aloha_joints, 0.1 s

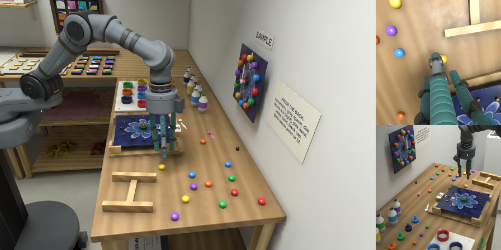R joints -6 30 37 75 -29 73 24, 621 -205 74, 5 -16 -99, -90 -43 3, 42. Torso joints 644. Camera 551 -884 591, 18 83 -52, 98 -17 6
[-0.112, 0.531, 0.637, 1.315, -0.502, 1.278, 0.416, 0.33, 0.644]

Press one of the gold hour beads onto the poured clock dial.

[-0.021, 0.476, 0.695, 1.236, -0.499, 1.266, 0.222, 0.33, 0.644]
